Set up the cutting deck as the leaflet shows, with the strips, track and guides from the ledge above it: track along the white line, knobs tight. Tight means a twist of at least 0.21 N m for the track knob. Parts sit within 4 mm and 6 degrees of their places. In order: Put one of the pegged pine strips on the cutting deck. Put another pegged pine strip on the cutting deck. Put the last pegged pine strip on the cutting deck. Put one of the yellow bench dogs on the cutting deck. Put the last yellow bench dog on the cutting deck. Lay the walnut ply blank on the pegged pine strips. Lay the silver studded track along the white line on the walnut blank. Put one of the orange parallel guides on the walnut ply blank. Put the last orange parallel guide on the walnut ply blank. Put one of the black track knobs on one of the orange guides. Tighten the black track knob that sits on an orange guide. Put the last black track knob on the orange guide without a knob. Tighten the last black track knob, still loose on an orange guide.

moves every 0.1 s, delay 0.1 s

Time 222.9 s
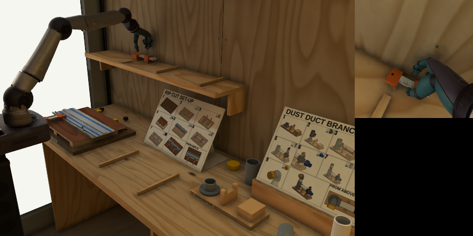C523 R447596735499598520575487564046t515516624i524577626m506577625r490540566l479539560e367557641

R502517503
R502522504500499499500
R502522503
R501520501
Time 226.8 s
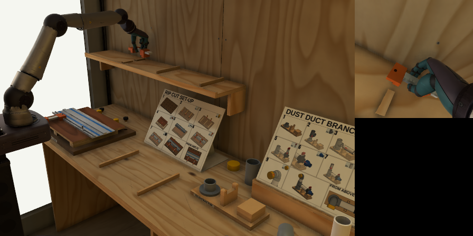C523 R440597730501598520580488558021t515528624i524563625m506564625r490542556l478542551e355548635

R447497453499525500500
R448498453499525500500
R448498454499525500500
R449499454499525500500
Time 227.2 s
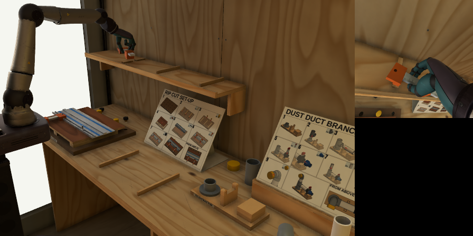C523 R425596718505598519592488538021t515528624i524563625m506564625r490542556l478542551e340541628

R451503456498525500500
R454509459498525500500
R458517464498525500500
R462525469499525500500
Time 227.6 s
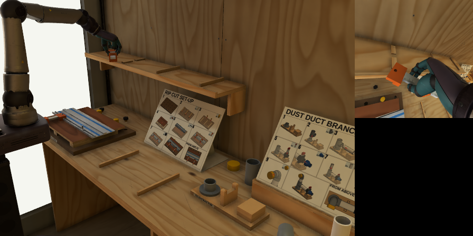C523 R410597704510598516599488512021t515528624i524563625m506564625r490542556l478542551e329537616

R467534473499525500500
R470543477499525500500
R474550481498525500500
R476555484498525500500
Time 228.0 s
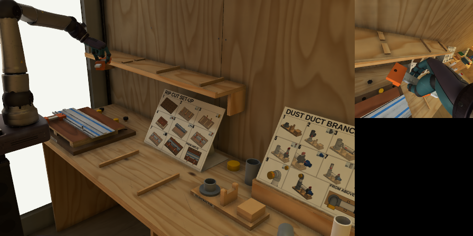C523 R397609695514598512598488482021t515528624i524563625m506564625r490542556l478542551e326537615

R476558484498525500500
R474560482499525500500
R472560479499523500500
R470559477499522500500
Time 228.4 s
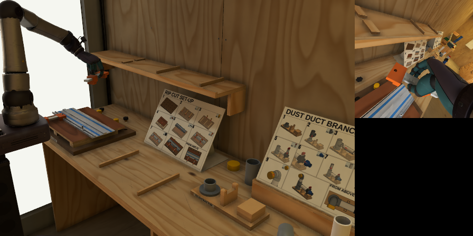C523 R391625691516598507591488460021t515528624i524563625m506564625r490542556l478542551e325538623

R469557474499519500500
R467556472500517500500
R465554470500515501500
R463552469500513501500
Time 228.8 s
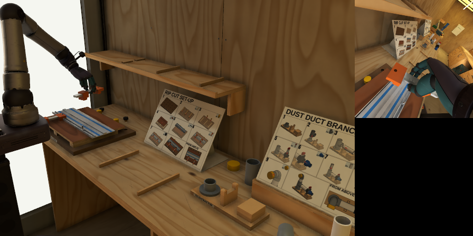C523 R381643684518598503580487441021t515528624i524563625m506564625r490542556l478542551e321542632

R462550468499512501500
R461550467499510500500
R461550467499510500500
R463550468500509500500
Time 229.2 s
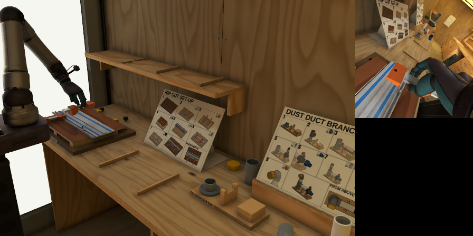C523 R369660675518598500571487431021t515528624i524563625m506564625r490542556l478542551e317546639

R472548475500507501500
R482543483500505501500
R491531490
Rt503520494r500501499
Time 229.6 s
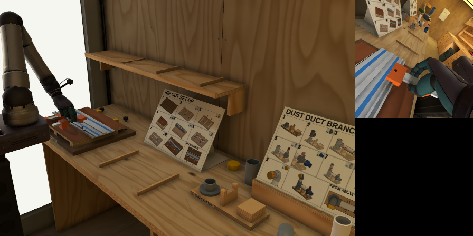C523 R359676667518598498565487425021t515528624i524563625m506564625r490542556l478542551e312552648

hold
hold
hold
R500501499
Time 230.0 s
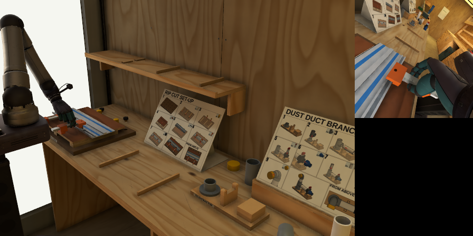C523 R358680666517598498564487424021t516528624i524563625m506563625r490543556l478542551e311555651

R501503498501499501500
R501504498
R502505497501498501500
R501505498
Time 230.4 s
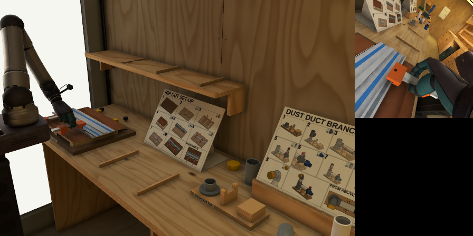C523 R358681666517599499565488425021t516528624i524563625m506563625r490543556l478542551e311555652

R501505498
R500504498
R500504498
hold
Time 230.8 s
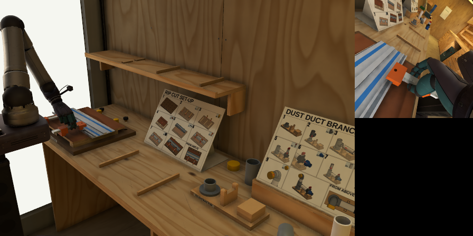C523 R359683665516599499566489426021t516528624i524563625m506563625r490543556l478542551e311556653

R500501499
hold
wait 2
R499501498499500501500t502524492i498488496m500490496
R499503497t503530489i498485495m499487494
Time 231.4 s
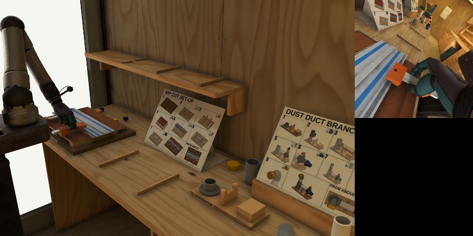C523 R358684665516599499566489426021t516528624i524563625m506563625r490543556l478542551e310556653

R499505497498500501500t503531488i498484494m499486494
R499506498t503531488i498483494m499485494
R499506498i497483494
R499506498
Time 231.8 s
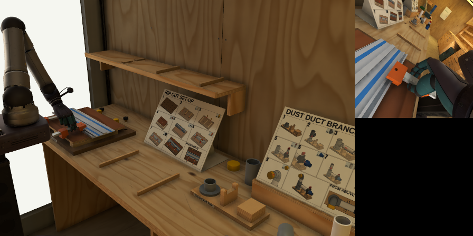C523 R358685665516599498566488426020t516528624i524563625m506563625r490543556l478542551e310558655

hold
R500502498
hold
hold
R500498499499500502500
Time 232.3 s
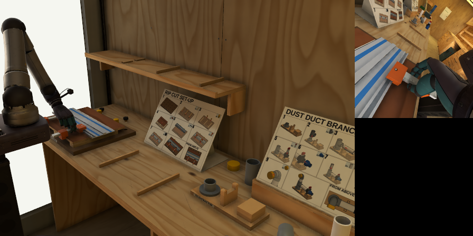C523 R358687665515599497566488426020t516528624i523563625m506563625r490543556l478542551e310559656

R501497499498500504500
R501496500497500505500
R501496499496499506500
R501498499
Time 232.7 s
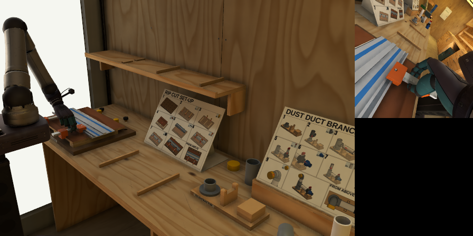C523 R358686665511599495567489426020t516528624i523563625m506563625r490543556l478542551e313558656

R500500499
R500502499
R500503499t502532487m499486493
R500503499
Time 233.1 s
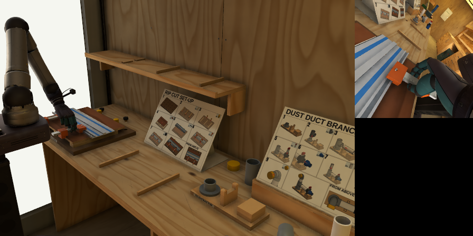C523 R358686665509599493567489427020t516528624i523563625m506563625r490543556l478542551e314558656

R500503499
hold
hold
R500500499
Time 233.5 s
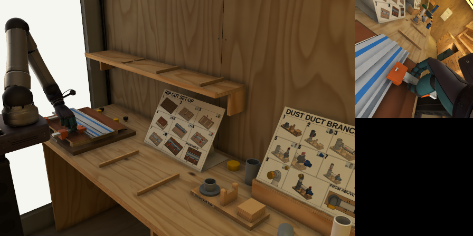C523 R358688665509599493567489427020t516528624i523563625m506563625r490543556l478542551e314559657

hold
hold
Rt500517496i499492498m500492497
Rt501500500i500499500m500499500
Rt500498500i500502500m500502500
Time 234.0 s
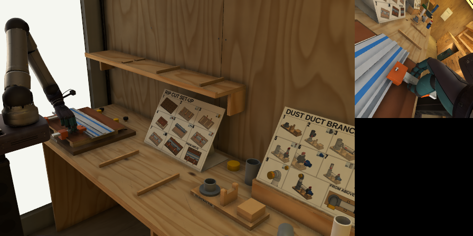C523 R358688665509599493567489427020t516528624i523563625m506563625r490543556l478542551e314559657

Rt500497500i500504500m500504500
Rt499492499i500511499m500511499r500499502l500499501
Rt499489499i500512500m500512500r500498506l501497503
Rt499493500i500508500r500499504l500499504
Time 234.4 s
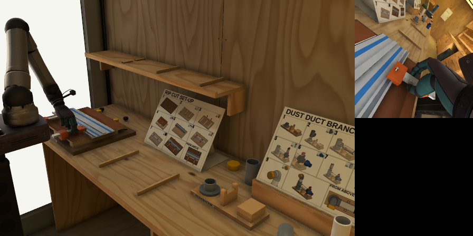C523 R358688665509599493567489427030t516523625i523568625m506568626r490543556l478542551e314559657

Rt500498500m500503500r500497504l500499503
Rr500499505l500501504
Rl501499504
Rl501499504
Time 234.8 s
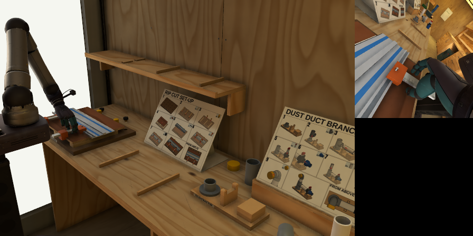C523 R358688665509599493567489427045t515517624i523576625m506576625r490539562l478540555e314559657

Rr500500502
Rr500500501
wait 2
R500488499
R500477499t500496500i500504500m500504500
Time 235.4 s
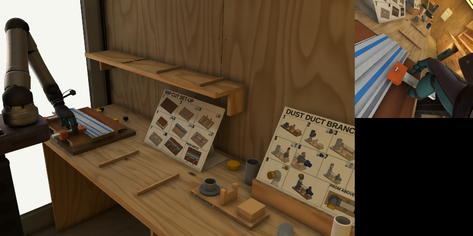C523 R358688665509599493567489427044t515517624i523576625m506576625r490540566l479539559e314559657

R500467504500498500500
R499464510500494500500
R497469522500487501500t500499500
R495474533500482501500
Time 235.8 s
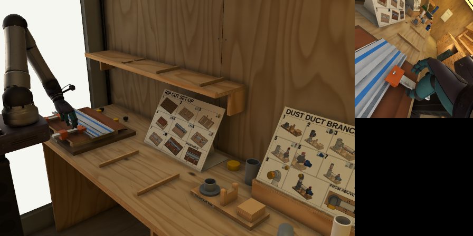C523 R358680666509599493569489428051t515514624i523580625m506580625r490540566l479539559e314553651

R495480540499478501500
R494482544499476501500
R494484545499475501500
R494485545500475501500
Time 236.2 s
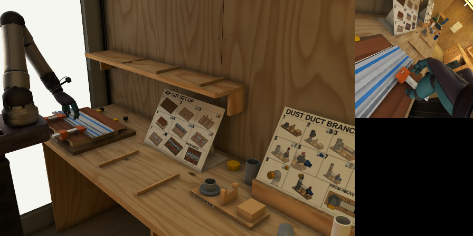C523 R357672678509599494583490445052t515513624i523580625m506580625r490540566l479539559e314551647

R496485545500475501500
R497486545500475501500
R498487545500475502500
R499488545500474502500
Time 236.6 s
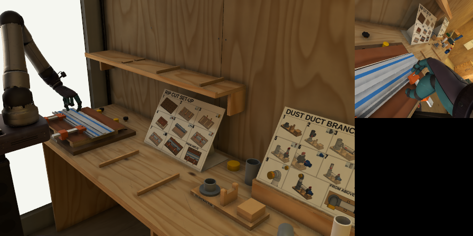C523 R356668692509600496595491469052t515513624i523580625m506580625r490540566l479539559e314550646

R500489545500474502500
R501490545500475501500
R503492544500475501500
R505494544500475501500
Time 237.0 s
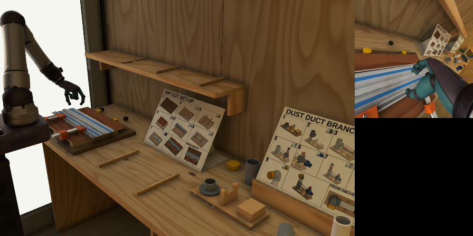C523 R356664707507600497600493496052t515513624i523580625m506580625r490540566l479539559e315550647

R506495544500475501500
R507496544500475501500
R509497544500475501500
R510498544501475502500
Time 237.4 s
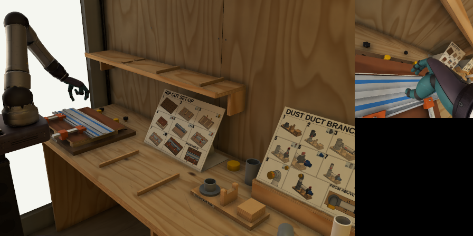C523 R358663721507600498597494523052t515513624i523580625m506580625r490540566l479539559e318552649

R511499543501475502500
R512500543501475502500
R512500543500475501500
R513500544500475501500
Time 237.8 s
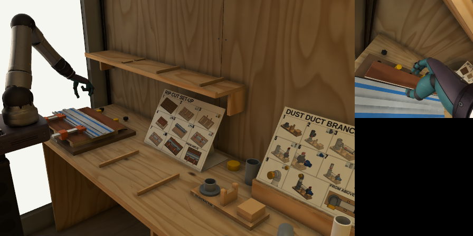C523 R361663736505600500587496549052t515513624i523580625m506580625r490540566l479539559e324554653

R512500544500475502500
R512500544500475502500e543517515
R512500544501475502500
R513501544501475502500
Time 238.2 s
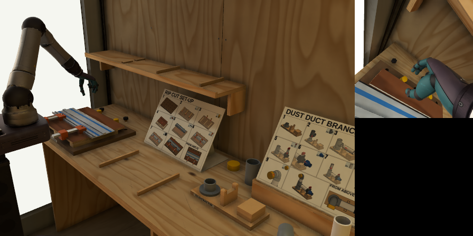C523 R365663750503600499571498571052t515513624i523580625m506580625r490540566l479539559e334559658

R513503544501475502500
R514507544500475502500
R514516545500476502500
R514526543501479501500
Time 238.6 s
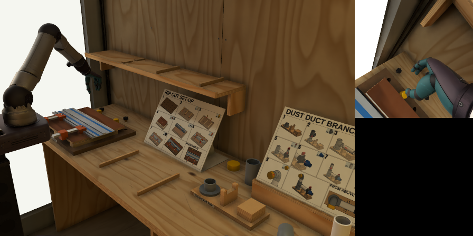C523 R369665764502600500549500587052t515513624i523580625m506580625r490540566l479539559e350567663

R512539536501484501500
R510549528501490501500
R507557520
R505557515
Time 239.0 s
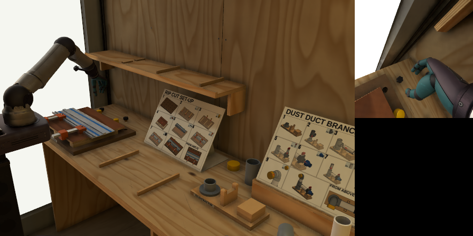C523 R373675777501600499530500595052t515513624i523580625m506580625r490540566l479539559e362584670

R502543509
hold
hold
hold
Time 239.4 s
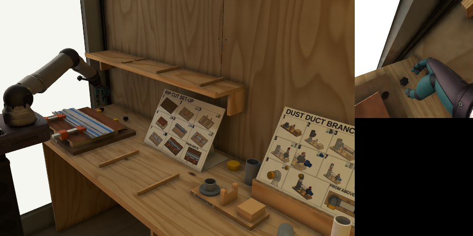C523 R374690781500600500529500596052t515513624i523580625m506580625r490540566l479539559e363598675

hold
R499511499t500501500
R498521501t500506500i500497500m500497500r500500499l500500499
R497526501t500501500i501500500m501500500r500501500l500500501
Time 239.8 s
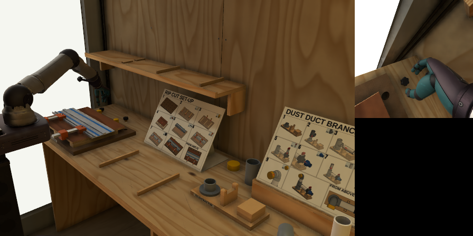C523 R374691781500600500529500596051t515513624i523580625m506580625r490540566l479539559e363598675

R498524500t500505500i500498500m500497500l501500500
R498520499t500499500i500499500m500499500r500500501l500500501
R499517498i500499500m500499500
R499512499m500501500
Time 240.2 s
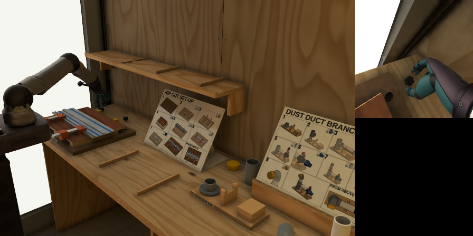C523 R374699782500600500529500596045t515517624i524578625m506578625r490541566l479539560e362604677

R500506499
hold
Rt500505500i500495500m500495500
hold
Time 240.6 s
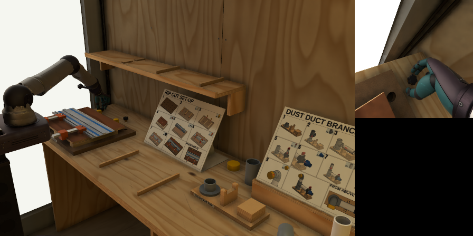C523 R373702782500600500529500596047t515516624i524578625m506578625r490540566l478539560e361606678

Ri500495500m500495500
Rt500504500i500495500m500495500
Rt500504500i500495500m500495500
Rt500504500i500495500m500495500
